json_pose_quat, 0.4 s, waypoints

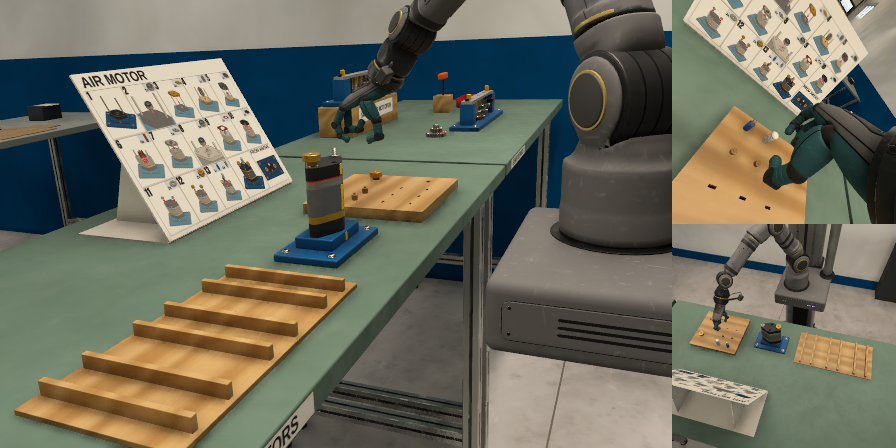R 494 -253 109, 0 0 -100, 98 -19 0, 22, tips 13 15 91, 14 63 92, 6 36 62. Base. Camera 50 783 306, 41 -86 -29, -91 -42 -5
{"arm": {"position": [0.494, -0.253, 0.109], "rotation": [0.003, -0.770, -0.638, 0.000], "gripper": 0.022, "thumb": [0.013, 0.015, 0.091], "index": [0.014, 0.063, 0.092], "middle": [0.006, 0.036, 0.062]}, "base": [0.000, 0.000, 0.000]}

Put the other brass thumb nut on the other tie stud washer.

{"arm": {"position": [0.511, -0.373, 0.059], "rotation": [0.000, -0.814, -0.581, 0.000], "thumb": [0.014, 0.015, 0.091]}}
